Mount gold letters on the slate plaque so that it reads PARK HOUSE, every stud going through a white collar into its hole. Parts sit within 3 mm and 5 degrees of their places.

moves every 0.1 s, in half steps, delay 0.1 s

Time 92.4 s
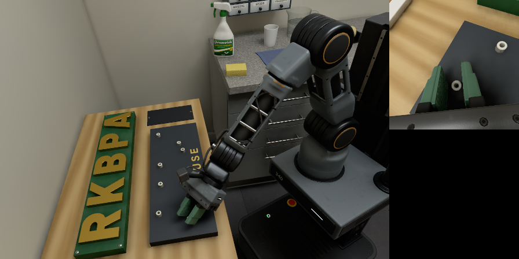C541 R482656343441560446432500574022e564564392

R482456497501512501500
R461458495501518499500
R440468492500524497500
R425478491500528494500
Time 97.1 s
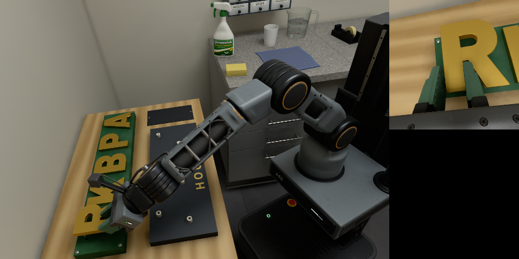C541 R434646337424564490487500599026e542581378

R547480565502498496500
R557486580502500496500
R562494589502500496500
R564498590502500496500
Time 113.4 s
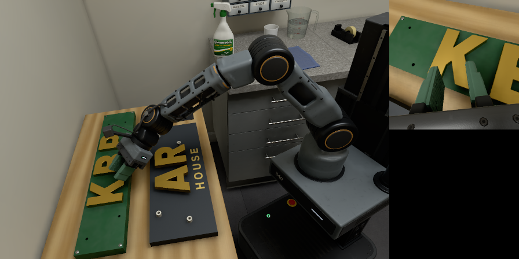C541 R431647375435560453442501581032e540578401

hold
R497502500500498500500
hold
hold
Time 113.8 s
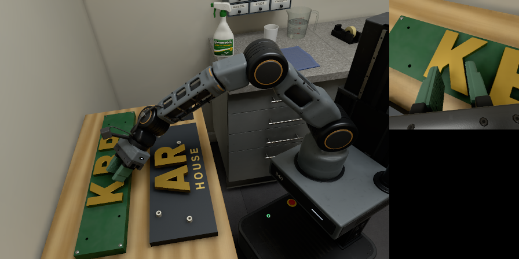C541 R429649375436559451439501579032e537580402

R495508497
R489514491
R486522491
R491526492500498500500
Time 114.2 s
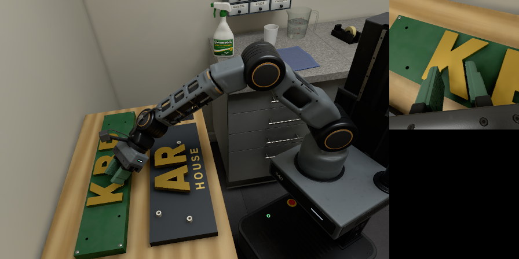C541 R428651374436560451439501579032e535581401

R495526497
R497522497
R500518500
R500514500
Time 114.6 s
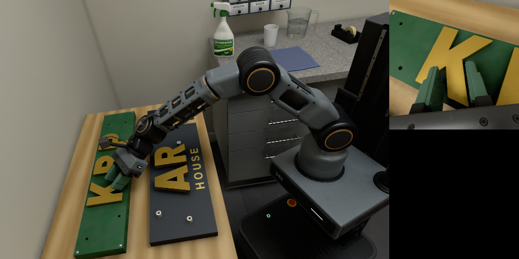C541 R427656373437559450439501579032e533584401

hold
hold
hold
R500500500500500500468
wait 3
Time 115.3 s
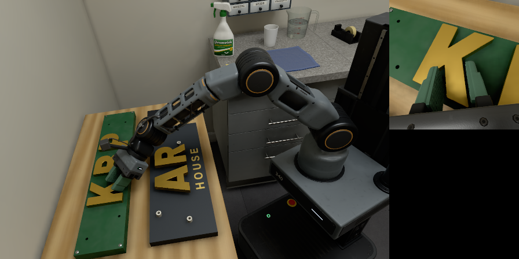C541 R427657373437559450439501579032e532585401

hold
hold
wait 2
R500498500
R500492500
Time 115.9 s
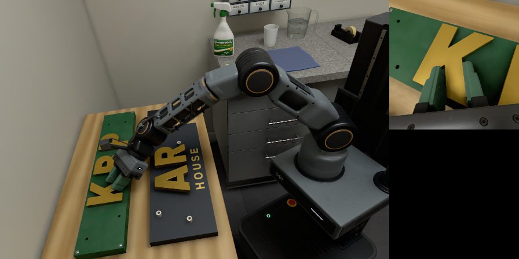C541 R427657373437560450439501579026e532585401

R500484500
R500474500
R500468500
R501464501
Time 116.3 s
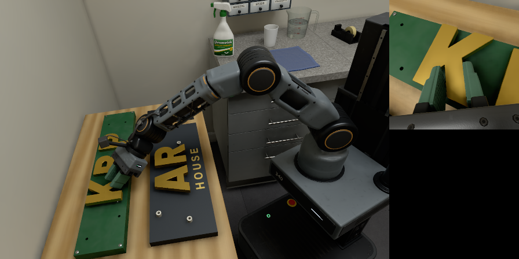C541 R427654373437560450439501579026e533584401

R501462501499500501500
R503462503
R511466512
R522470528
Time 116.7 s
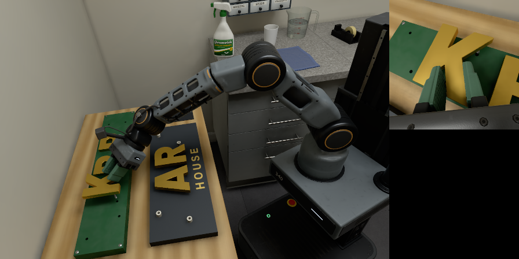C541 R427646374437559450439501579026e536581401

R538476549
R551484567
R559492579
R563498583
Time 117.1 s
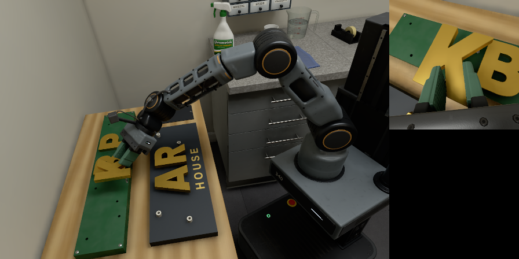C541 R436642385437559450439501579026e543575405

R565500586500502500500
R567500585
R564500582
R562500579
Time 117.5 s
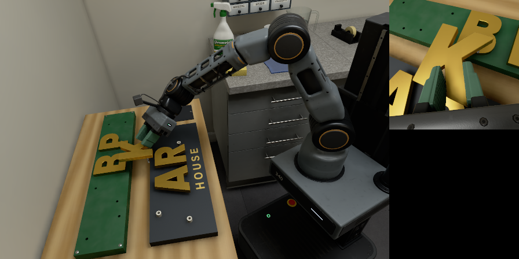C541 R451642405436559451439501580026e554568412

R556502576
R552502568
R544504559
R539506551
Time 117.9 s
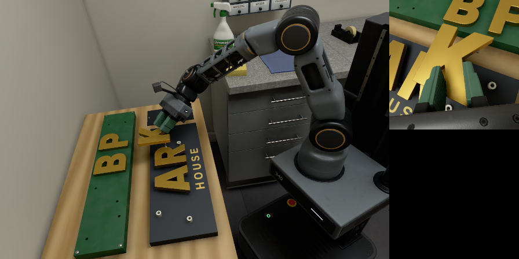C541 R461642419436559450439501580026e559567415

R531512542
R523516533
R517518522
R512518513
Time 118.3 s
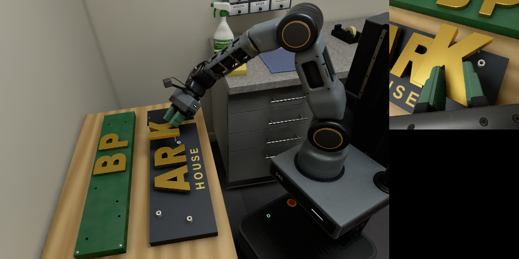C541 R468644427436559450439501579026e561566418

R505514506
hold
hold
hold
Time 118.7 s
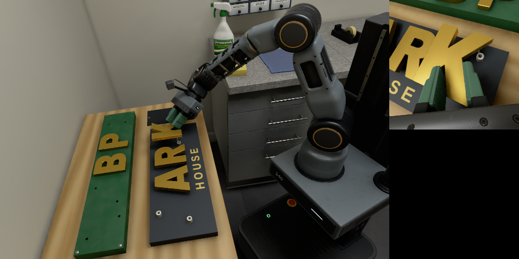C541 R469647428436559450439501580026e560567420

hold
R502500506
R504504510
R502506509
R501508504
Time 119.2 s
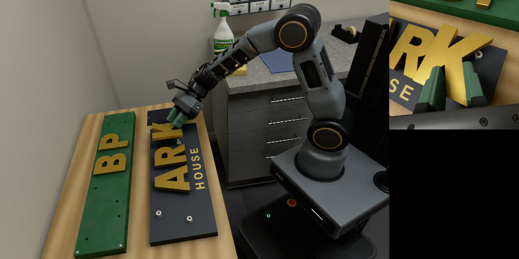C541 R469648429436559450439501579026e560567420

R501508501
R501508501
R501510501
R500512500
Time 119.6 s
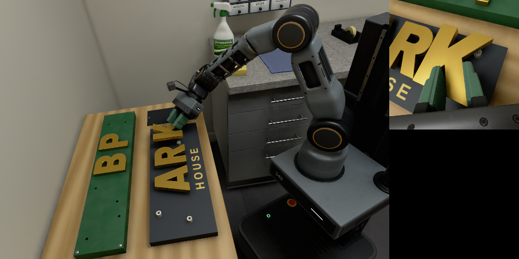C541 R469649430436559450439501580026e559568421

R500512500
R500510500
R500508500
R500508500
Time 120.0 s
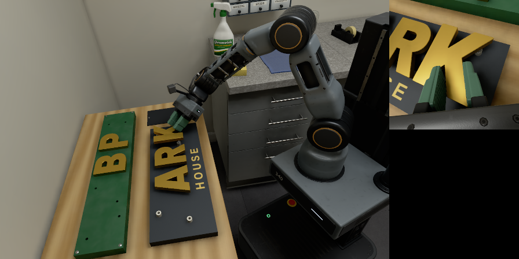C541 R469652430436559450439501580026e558568422

R500508500
R500506500
hold
hold
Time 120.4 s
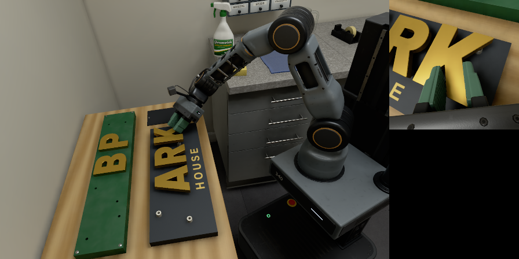C541 R469654430436559451439501580026e557569422

hold
R500506500
R500510500
R500510500
R500506500500500500510
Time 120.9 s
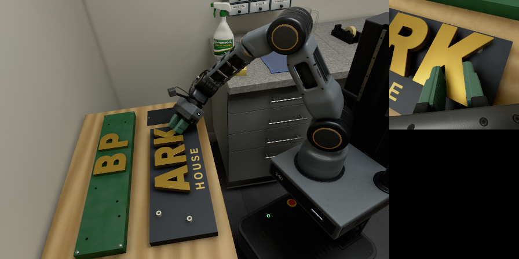C541 R469655430436559450439501580026e556569422

R500504500500500500507
hold
hold
hold
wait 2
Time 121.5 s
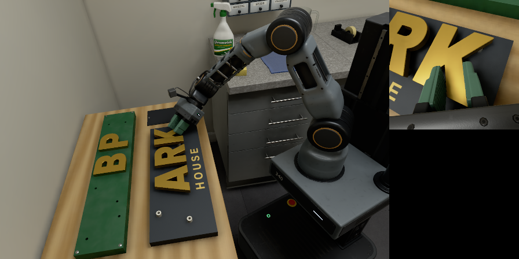C541 R469656430436558450439501580026e556570423

hold
hold
hold
R501498499
R501488499
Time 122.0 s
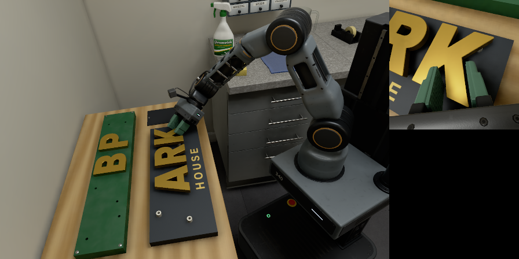C541 R469656430436559450439501580033e556570423

R500476500
R489464499500504500500
R475458496500508500500
R453464489500514500500
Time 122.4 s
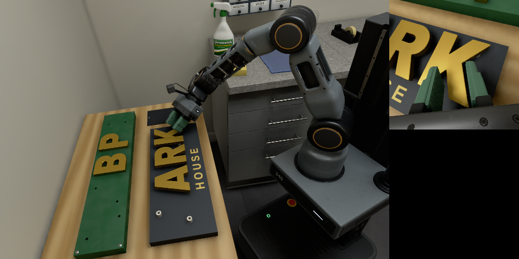C541 R468650429435559452441501581033e558568421

R430472484500522500500
R411482480500528500500
R401488478500534500500
R399494480500536500500
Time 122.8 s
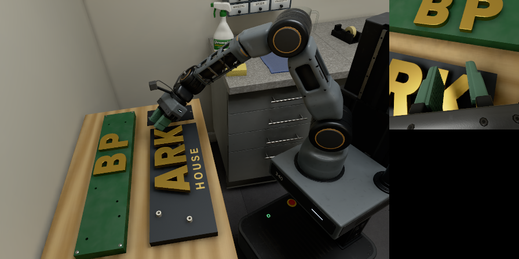C541 R449645425427559466458501591033e553570417

R403496481501534501500
R415498482500530503500
R426502483499526501500
R441510488500520500500
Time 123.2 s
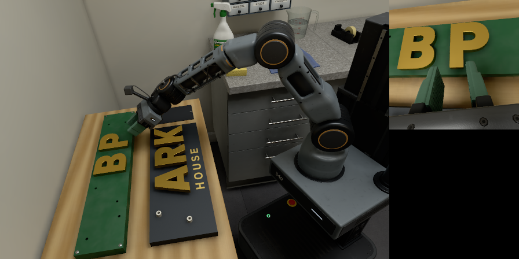C541 R431645421421559483479501598033e543576413

R452516491500514500500
R466518495500510500500
R479516494
R490510498501502501500
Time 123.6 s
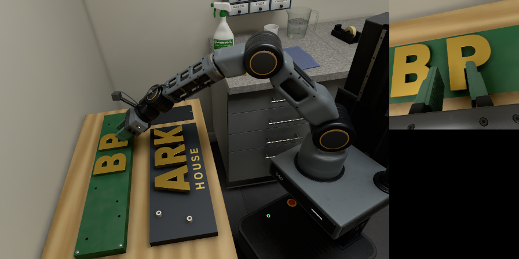C541 R423648420421560489487501599033e538580412

hold
hold
hold
R493506498
R487514498
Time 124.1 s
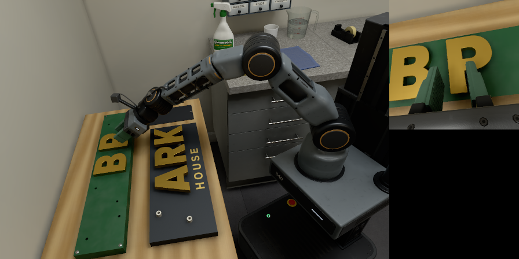C541 R422649420420559489487501599033e537581412

R487524498
R490526498
R494526500
R497522500
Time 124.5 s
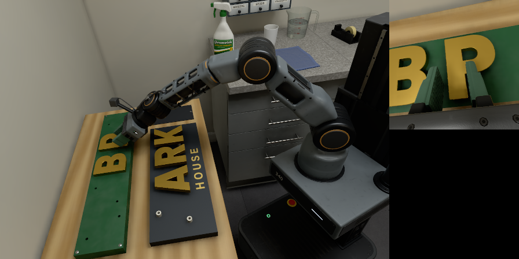C541 R420654419420559489487501599033e533584412

R500518500
R500512500
hold
R500502500
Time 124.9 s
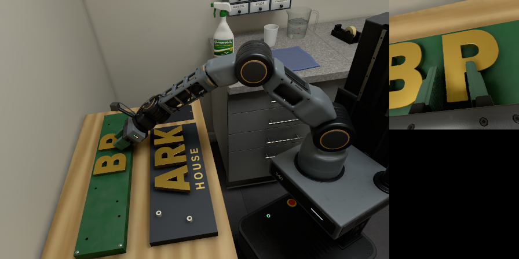C541 R420657419420559489487501599033e533585412

hold
R501500499500500500467
hold
hold
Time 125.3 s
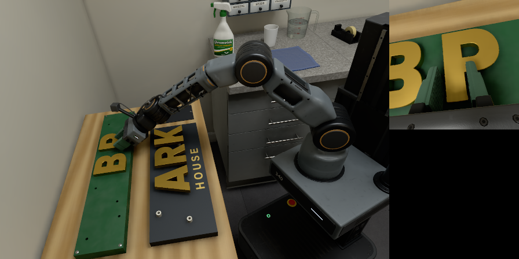C541 R420657419420559489487501599032e533585412

hold
hold
hold
R500498500
R500492500
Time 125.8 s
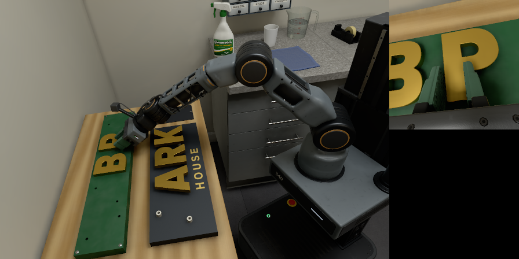C541 R420657419420559489487501599027e533585412

R500484500
R499474501
R499468501
R500464500
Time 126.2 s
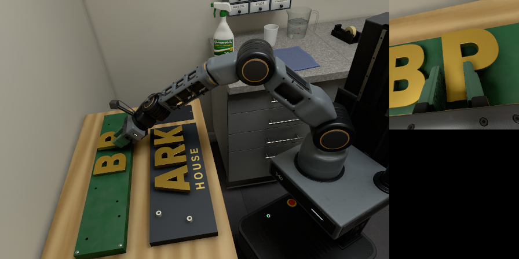C541 R420653419420559489487501599027e534584412

R501462499
R500462497500502503500
R508464488501502504500
R523468469
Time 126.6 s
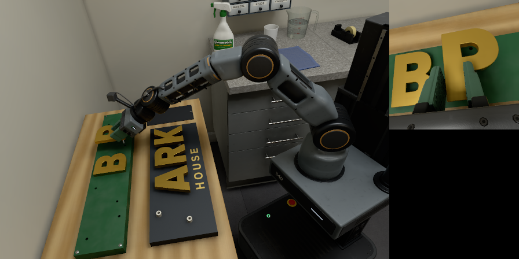C541 R421646418420559490488500599027e537580411

R539474447
R551484431500500497500
R559494419
R563496415499500496500
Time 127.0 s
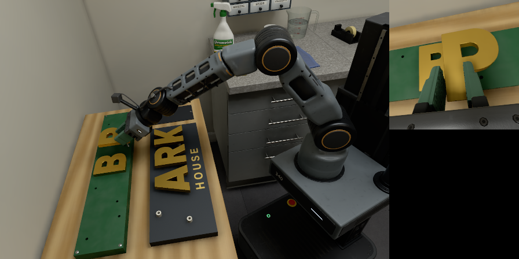C541 R429642407420559490488500599027e543575407

R565498413
R566498412500498497500
R566500412
R564500412
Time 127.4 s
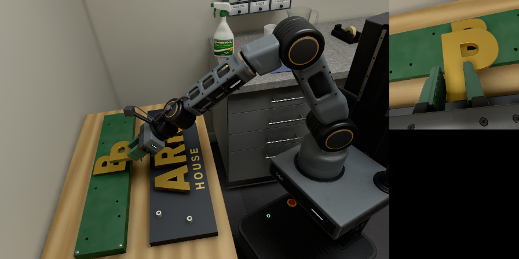C541 R445641386421561490488500599027e557567399

R564500412
R564500412
R563500415500498503500
R560500417500498503500
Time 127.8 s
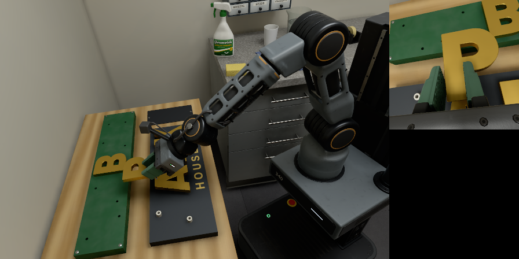C541 R457642370421561490488500599027e563564395

R554500423498498504500
R550502429
R545504439
R539506447499500501500
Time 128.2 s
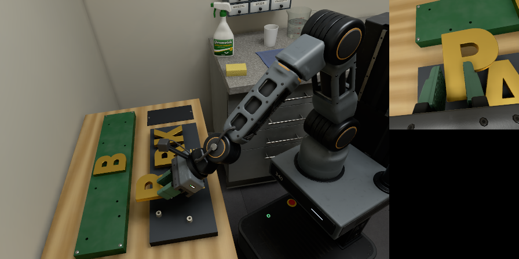C541 R470642353420559489487500599027e570562391

R531510457
R523516466
R517518477501500499500
R511518488
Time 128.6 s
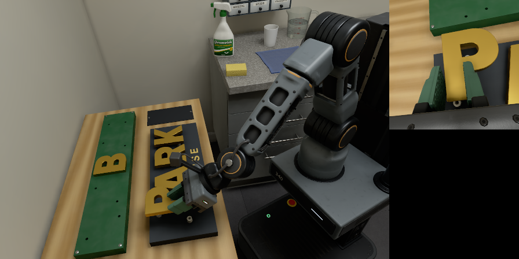C541 R475645346420559489487501599027e570563389

R505512493
hold
R500500500
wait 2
R508500501
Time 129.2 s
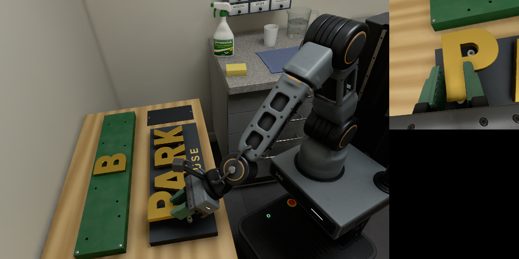C541 R476647344420560490487500599027e569563388

R517502501500502500500
R517504501
R510508499
R506510500
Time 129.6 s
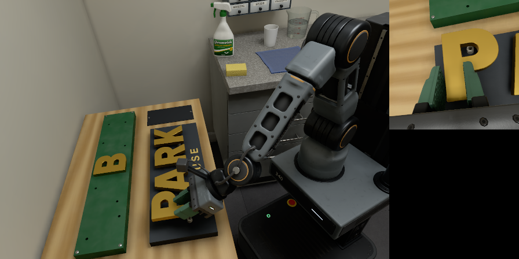C541 R479648345420560490488500599027e571563388

R503510500
R500510500
R500512500
R500510500
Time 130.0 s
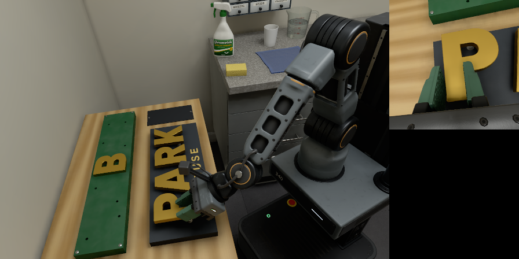C541 R479650345420560490488500599027e570563387

R500510500
R500510500
R500508500
R500506500
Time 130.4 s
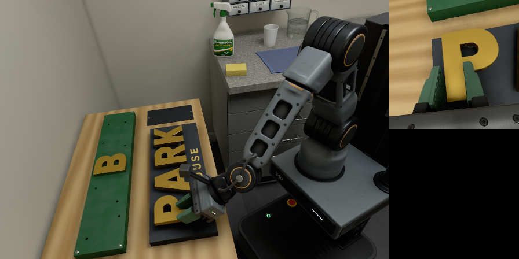C541 R479653345420560490488500599027e568564386

R500506500
hold
hold
hold
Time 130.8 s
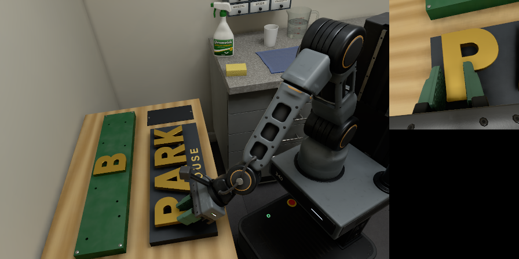C541 R479654345420560490488500599027e568564385

R501504501
R500510500
R500510500
R500508500500500500510
R501504501500500500508
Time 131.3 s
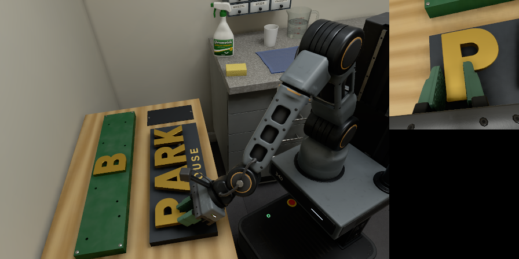C541 R479656345420560490488500599027e566565385

hold
hold
R500498500
R500490500
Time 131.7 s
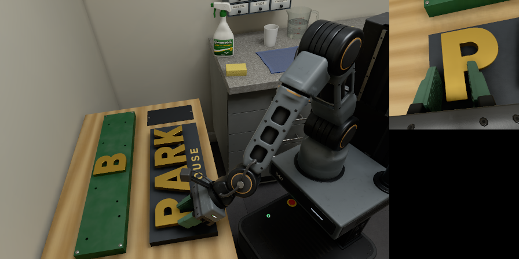C541 R479656345420560490488500599035e566565385

R500480500500500500540
R501468501500500500540
R503458500500500500540
R510448502500500500540
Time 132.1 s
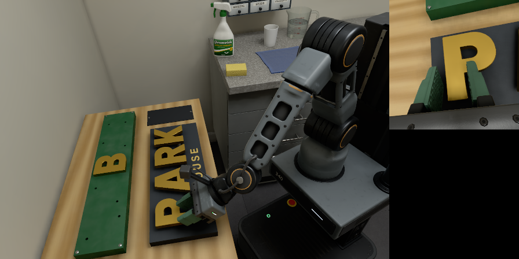C541 R480652345420560490488500599035e569564386

R518440503500502500540
R525438502500502500540
R530438503500500500540
R528446505
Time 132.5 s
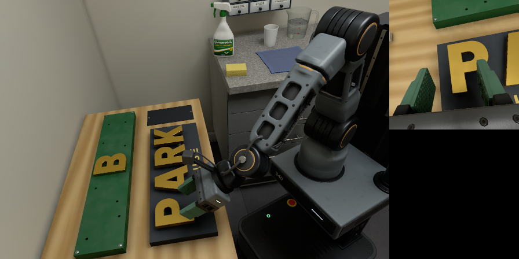C541 R483640345420560491489500599063e577561392

R524454503
R518468500
R514478501
R507488502
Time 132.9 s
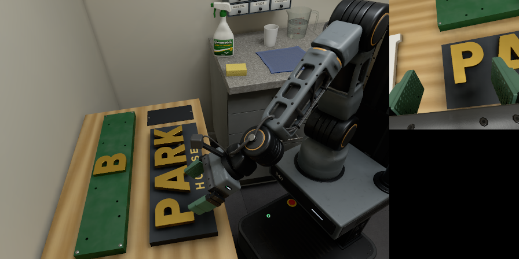C541 R489630345420559491488500599094e586559399

hold
hold
hold
hold
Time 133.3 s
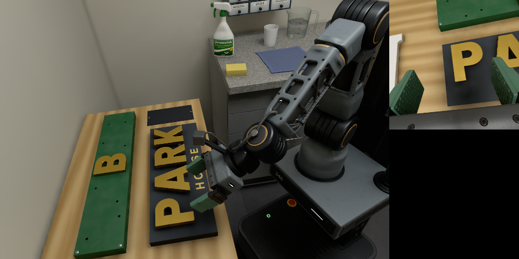C541 R489629346420559491488500599094e586559399

hold
hold
hold
hold
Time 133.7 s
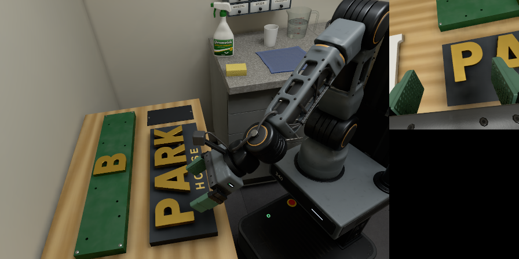C541 R489629346420559491488500599094e586559399

hold
hold
hold
hold
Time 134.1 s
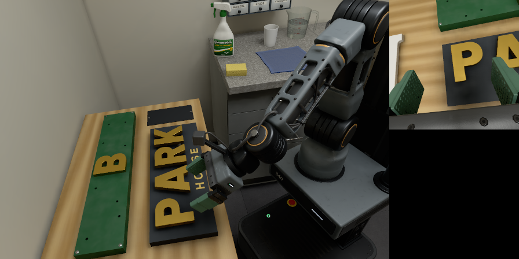C541 R489629346420559491488500599094e586559399

done
